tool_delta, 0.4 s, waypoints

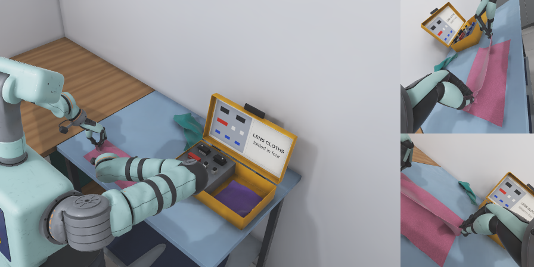R -169 1059 1003, -1 97 26, 67 -19 72, 0, tips 11 41 104, 19 41 105, 4 39 105. L -321 1062 1146, 2 100 -6, -99 1 -17, 0, tips 11 -36 103, 15 -45 105, 3 -43 103. Base. Camera 1910, 4 65 76, 100 -6 0

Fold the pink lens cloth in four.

R499483502498500500500t504521491i497485493m500494497 L508511505498494509500t504484493i502513494m501503498 B500500500
